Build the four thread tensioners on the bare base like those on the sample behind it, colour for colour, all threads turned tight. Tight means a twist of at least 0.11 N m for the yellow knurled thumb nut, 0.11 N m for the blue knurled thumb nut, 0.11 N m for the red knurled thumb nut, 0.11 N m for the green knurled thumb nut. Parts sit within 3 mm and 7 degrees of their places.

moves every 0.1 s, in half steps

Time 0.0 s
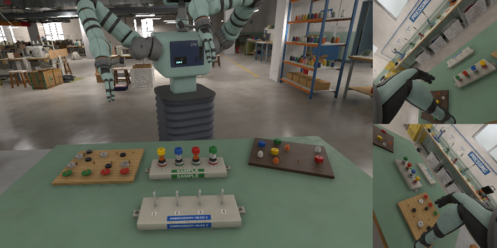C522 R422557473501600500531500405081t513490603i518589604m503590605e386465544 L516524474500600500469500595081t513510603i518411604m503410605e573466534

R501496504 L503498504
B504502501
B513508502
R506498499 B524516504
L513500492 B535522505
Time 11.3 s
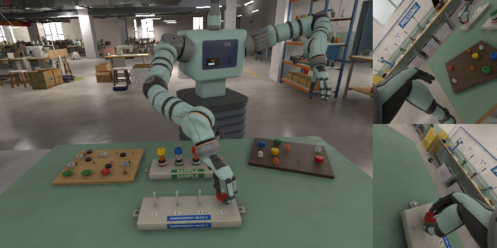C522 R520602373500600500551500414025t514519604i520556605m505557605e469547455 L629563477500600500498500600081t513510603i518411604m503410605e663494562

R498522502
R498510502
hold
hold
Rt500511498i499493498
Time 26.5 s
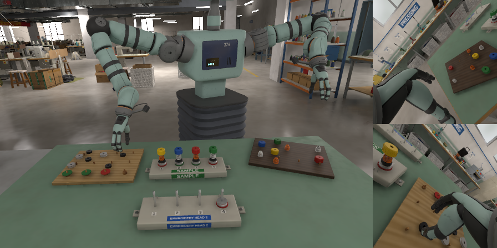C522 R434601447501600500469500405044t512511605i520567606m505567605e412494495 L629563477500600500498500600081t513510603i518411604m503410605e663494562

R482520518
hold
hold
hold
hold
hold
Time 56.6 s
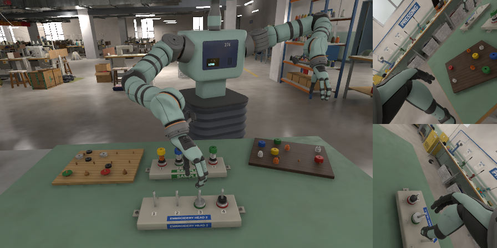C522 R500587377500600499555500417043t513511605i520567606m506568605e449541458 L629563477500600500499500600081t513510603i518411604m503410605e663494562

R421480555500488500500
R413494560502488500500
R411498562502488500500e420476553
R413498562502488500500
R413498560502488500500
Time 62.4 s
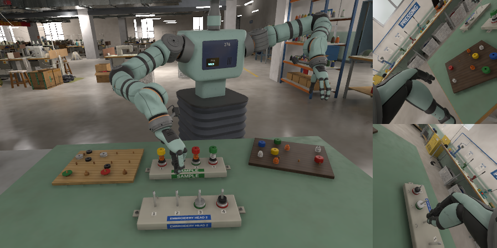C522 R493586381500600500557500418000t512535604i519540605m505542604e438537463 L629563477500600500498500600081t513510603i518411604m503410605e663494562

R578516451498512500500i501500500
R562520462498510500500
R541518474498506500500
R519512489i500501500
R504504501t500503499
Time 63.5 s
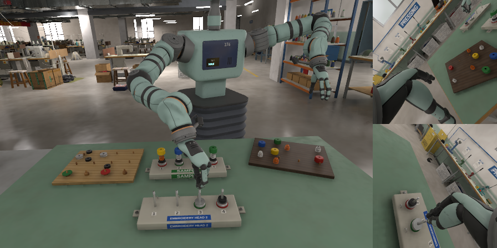C522 R505591373500600500552500414000t512535604i520540605m505542604e455541455 L629563477500600500498500600081t513510603i518411604m503410605e663494562

R465468525500492500500t500490501i503512503m500511502
R441468540500488500500t500479501i502524502m501520501
R422474553500484500500t500477500i502525500m500522500
R413484560502482500500i500516499
R411494560502482500500i498509498
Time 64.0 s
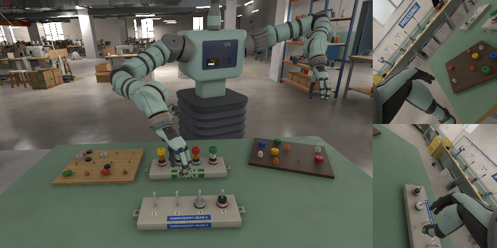C522 R489584384499600499562500421039t512513605i522565607m506565605e435537464 L629563477500600500499500600081t513510603i518411604m503410605e663494562

R411500560502482500500t501498500i498503499
R411500560502482500500
R411498560502482500500
R409498562502482500500
R409500562502482500500
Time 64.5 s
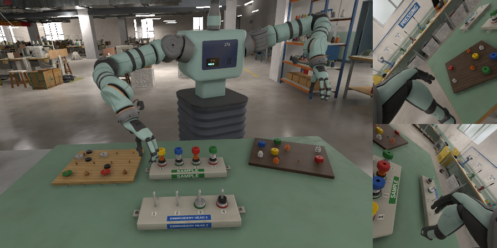C522 R464585400500600500574500433044t513511604i520568606m505567605e417530481 L629563477500600500499500600081t513510603i518411604m503410605e663494562

R411502562500482500500
R411506560500482500500
R411512560502482500500
R415524558502482500500
R419536555502482500500
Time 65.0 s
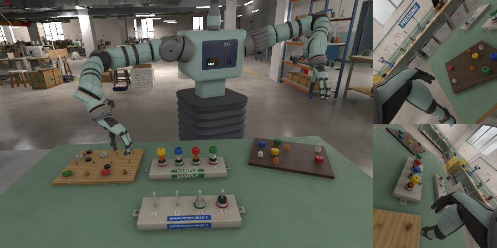C522 R443587415500600499583500445044t513511604i520568606m505567605e408525496 L629563477500600500499500600081t513510603i518411604m503410605e663494562

R422550553500482500500
R432558547500484500500
R448550537502486502500
R465536527500490502500
R484518514
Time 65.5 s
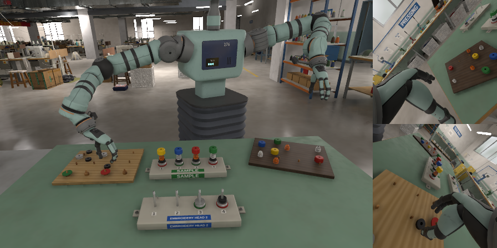C522 R424602427500600500591499459044t513511604i520568606m505567605e407534503 L629563477500600500498500600081t513510603i518411604m503410605e663494562

hold
R501496504
hold
R500498502t500504500i500497500m500497500
R500508502t500506500i500495500m500495500
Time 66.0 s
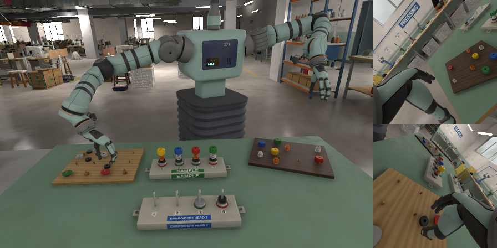C522 R424603428500600499591500459042t513512605i520567606m505567605e407535503 L629563477500600500499500600081t513510603i518411604m503410605e663494562

R502518502i500495500
R502522502t500505500i500494500m500495500
R502520502t500504500i500494500m500495500
R502510502t500504500i500494500m500495500
R500502502500500500500t500504500i500494500m500495500
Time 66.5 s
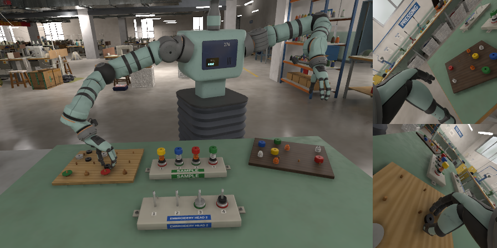C522 R424608427500600500591500459027t513519605i520558606m505559605e408539502 L629563477500600500499500600081t513510603i518411604m503410605e663494562

Rt500504500i500494500m500495500
Rt500505500i500494500m500495500
Rt500505500i500493500m500495500
Rt500499500i500498499m500498500
Rt500505498i499496498m500499499
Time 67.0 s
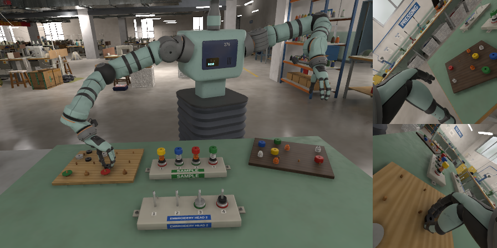C522 R424609427500600500591500459018t513522605i521552606m505553606e408539502 L629563477500600500498500600081t513510603i518411604m503410605e663494562

Rt501511497i499495498m500497498
Rt501515496i499494498m500496498
Rt502513496
Rt502512497i498493498m500495498
R500492502
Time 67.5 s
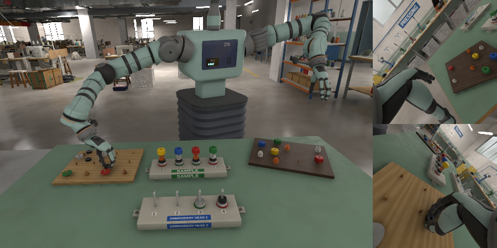C522 R424609428500600500591500459016t513524604i520552605m506553605e408539502 L629563477500600500499500600081t513510603i518411604m503410605e663494562

R500486502
R500476502
R504464499
R521446489500506500500e491456493
R537428477500514500500e491442491
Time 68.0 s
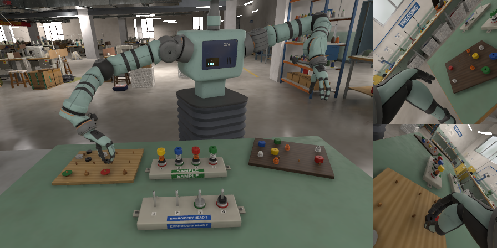C522 R426601426500600500590500457016t513524604i520552606m506553605e407533502 L629563477500600500498500600081t513510603i518411604m503410605e663494562

R554426467500516500500
R565434461500516500500
R573450454500516500500
R580470449500516498500
R584484447498518498500
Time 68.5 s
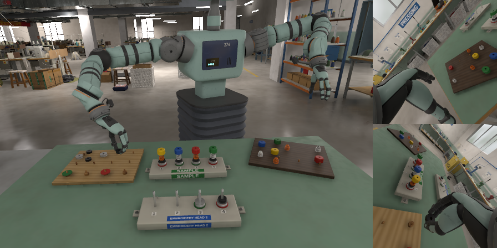C522 R442587416499600500583501445016t513524604i520552606m506553605e409524494 L629563477500600500498500600081t513510603i518411604m503410605e663495562

R584492447498518500500
R586496446498516500500
R585498444498516498500
R585498444498518498500
R586496446500518500500
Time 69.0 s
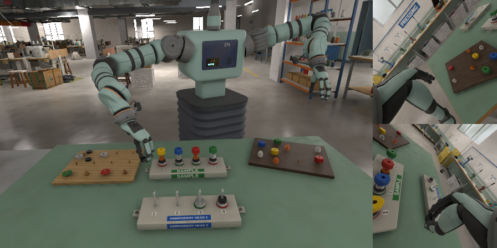C522 R467586398500600500572500431016t513524604i520552606m506553605e419531478 L629563477500600500498500600081t513510603i518411604m503410605e663494562

R586496446500516500500
R586498446498516500500
R586498446498518500500
R584500447498518500500
R584508447498516500500
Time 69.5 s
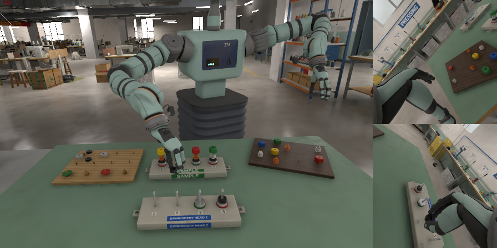C522 R491586383500600501560500420016t513524604i520552606m506553605e437537463 L629563477500600500498500600081t513510603i518411604m503410605e663494562

R580516449498516500500
R563520461498512502500
R543518476498508502500
R521512489498506500500
hold
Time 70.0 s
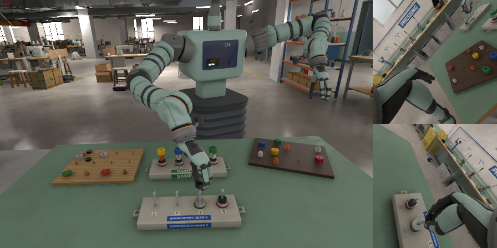C522 R506591373500600500551500414016t513524604i520552606m506553605e455540455 L629563477500600500499500600081t513510603i518411604m503410605e663494562

hold
hold
hold
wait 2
R498498502
hold
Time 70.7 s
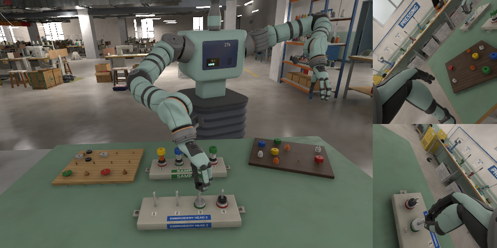C522 R505591373500600500551500414016t513524604i520552606m506553605e455541455 L629563477500600500499500600081t513510603i518411604m503410605e663494562

hold
hold
R500502502
R501508504
R499510504
R498506502
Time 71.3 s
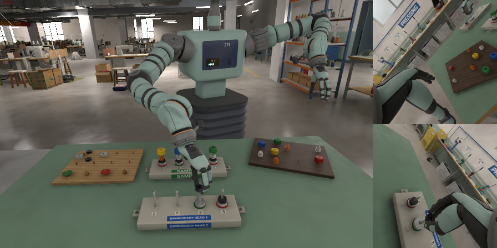C522 R505593373500600500551500414016t513524604i520552606m506553605e455542456 L629563477500600500499500600081t513510603i518411604m503410605e663494562

R500504502
R500506502
R500512502
R498518502
R498522502
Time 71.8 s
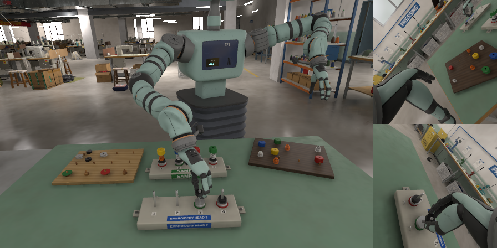C522 R505597373500600500551500414016t513524604i520551606m506553605e456543456 L629563477500600500498500600081t513510603i518411604m503410605e663494562

R500526502
R501524504
R499518504
R498508502
hold
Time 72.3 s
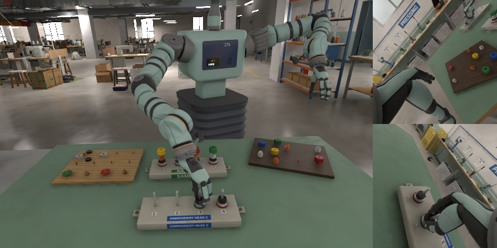C522 R505603373500600500551500414016t513524604i520551606m506553605e458546456 L629563477500600500499500600081t513510603i518411604m503410605e663494562

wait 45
Ri500494498m499495499
hold
Rt501506499i500497499m500498499
R500496502t500499500i499500500m501500500
R500494502t500499500i499501500m501501500
R498490502t500499500i499502500m500502500
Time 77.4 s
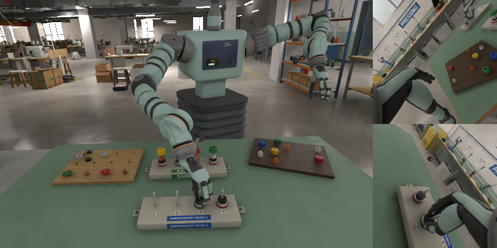C522 R505602373500600500551500414019t512522605i520552606m506554605e458546456 L629563477500600500499500600081t513510603i518411604m503410605e663494562

R498484502t500498500i499503500m500503500
R498478502t500497500i500504500m500504500
R500470502t500492500i500511500m500509500
R500464502t500487500i500515500m500513500
R487452508t500488500i500514500m500513500
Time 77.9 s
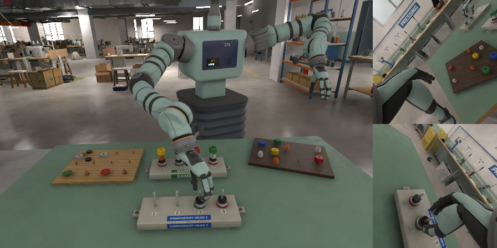C522 R505596373500600500551500414037t512514605i520564606m506563605e456543456 L629563477500600500499500600081t513510603i518411604m503410605e663494562

R470436514t500493500
R445444523
R420470533
R404488539
R400496539
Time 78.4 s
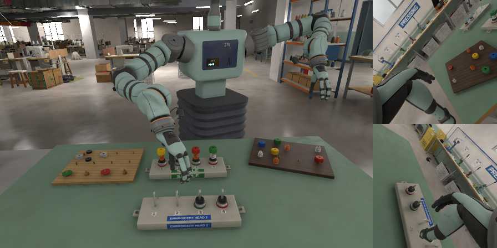C522 R489586380500600499551500414052t512507605i520572606m506572605e438538462 L629563477500600500499500600081t513510603i518411604m503410605e663494562

R402498537e433474543
R402498539e437472545
R404496539
R404496539
R402496539502500500500
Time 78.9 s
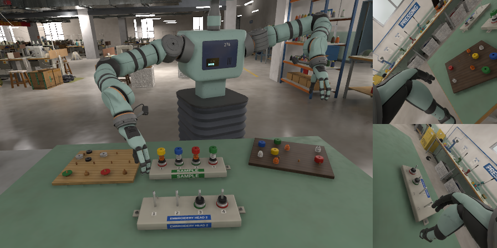C522 R462586390500600499551499414052t512507605i520572606m506572605e421530476 L629563477500600500499500600081t513510603i518411604m503410605e663494562

R405498541
R404498539
R404496539
R404496539
R404496539
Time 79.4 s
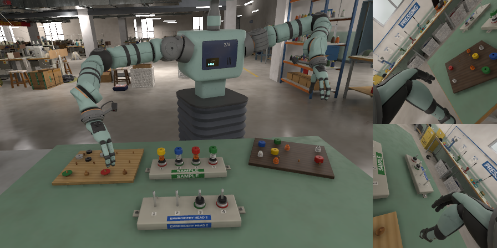C522 R435586400500600500551500414052t512507605i520572606m506572605e411523489 L629563477500600500499500600081t513510603i518411604m503410605e663494562

R404500539
R404506539
R406516539
R410530538
R416542535
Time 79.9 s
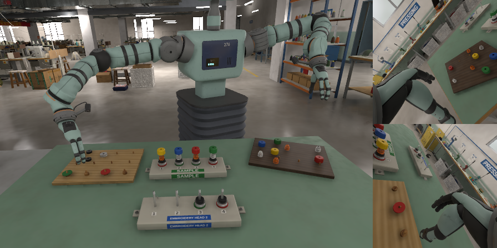C522 R408590410500600500551500414052t512507605i520572606m506572605e407525497 L629563477500600500499500600081t513510603i518411604m503410605e663494562

R421552531
R437552525
R456542520
R476524513
hold
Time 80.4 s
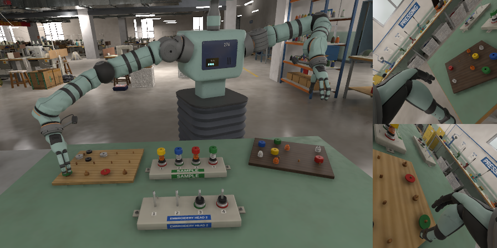C522 R393603416500600500551500414052t512507605i520572606m506572605e410537497 L629563477500600500499500600081t513510603i518411604m503410605e663494562

hold
hold
R500498502500498500500
R500500502t500503500i500498500m500497500
R502508502500500500500t500505500i500496500m500495500
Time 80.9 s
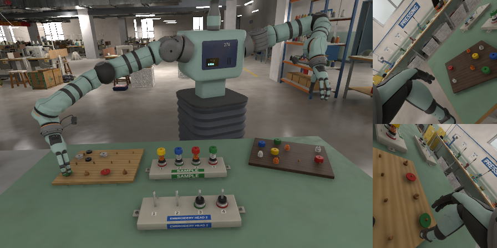C522 R393603416500600500552500414051t512508605i520571606m506571605e410538496 L629563477500600500498500600081t513510603i518411604m503410605e663494562

R502516500
R502518500t500504500i500496500m500495500
R502514502t500504500i500495500m500495500
R501508504t500504500i500495500m500495500
R500502502t500504500i500494500m500495500
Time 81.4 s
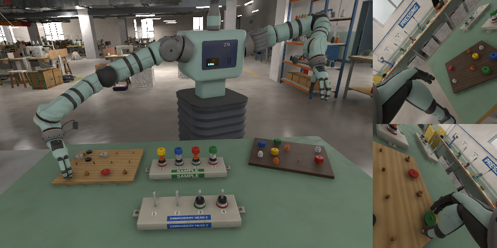C522 R393608416500600500551500414039t512514605i520565606m506564605e412541495 L629563477500600500499500600081t513510603i518411604m503410605e663494562

R500498502t500504500i500494500m500495500
Rt500504500i500493500m500495500
Rt500505500i500493500m500495500
Rt500501500i500493500m500495500
Rt500504499i500497499m500499499
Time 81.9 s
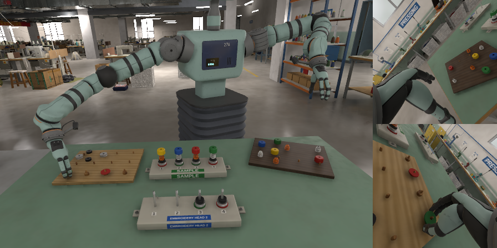C522 R393608416500600500551500414027t512517605i520557606m506557606e412541494 L629563477500600500498500600081t513510603i518411604m503410605e663494562

Rt501509498i499496498m499498498
Rt501515497i499494498m499496498
hold
Ri499492498m500495499
hold
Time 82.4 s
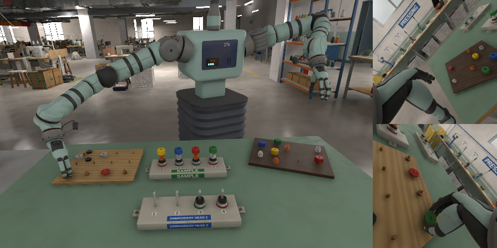C522 R393608416500600500551500414025t512519605i520557606m505557605e412541495 L629563477500600500498500600081t513510603i518411604m503410605e663494562

R502494502t502512497m500494498
hold
hold
R503496504t501509498i499494498m500497499
R503492504
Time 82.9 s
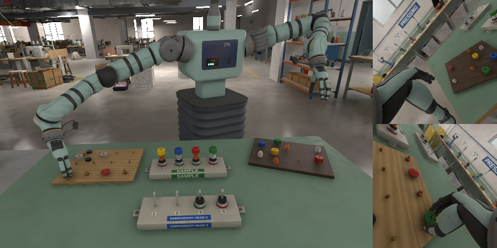C522 R393608416500600500551500414025t513519604i520557606m505557605e412541495 L629563477500600500499500600081t513510603i518411604m503410605e663494562

R503484504
R501474504i499494499
R504464501
R525442491e485454512
R548424482
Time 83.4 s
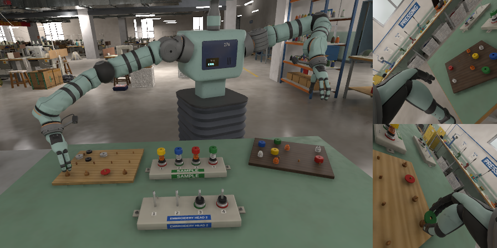C522 R395600415500600500551500414026t512519604i520557606m505557605e409534497 L629563477500600500498500600081t513510603i518411604m503410605e663494562

R569426475
R582438467t501511498i499493498m500496499
R592458462t501513498i499492498m500495499
R597474459t501513497
R597486459
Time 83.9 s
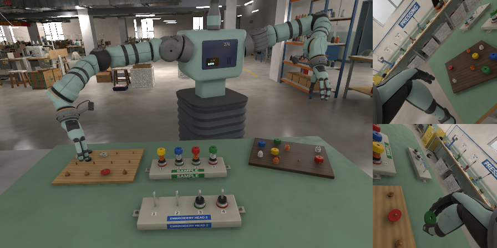C522 R415587406500600500551501414025t512519605i520557606m505556605e409523494 L629563477500600500498500600081t513510603i518411604m503410605e663494562

R599494459m500495498
R599496459
R600496461
R600494461
R601494458
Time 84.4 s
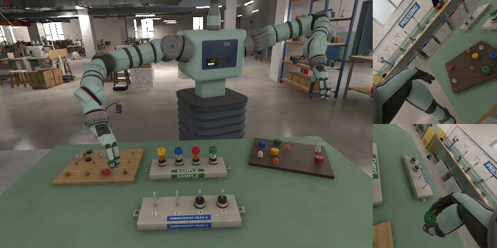C522 R445586393500600501551501414025t512519604i520557606m505556605e416528482 L629563477500600500498500600081t513510603i518411604m503410605e663494562

R601496458
R599496459
R599496459
R599498459
R598506461
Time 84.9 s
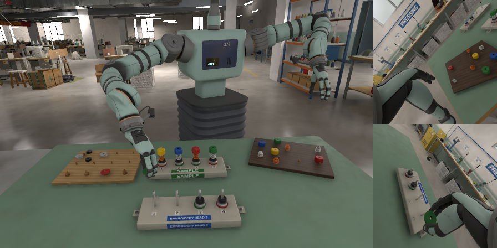C522 R471586382500600501552501414025t512519604i520557606m505556605e432535467 L629563477500600500498500600081t513510603i518411604m503410605e663494562

R594516463
R573522470
R550520481
R525512493
Rt501511498i499493498m500496499
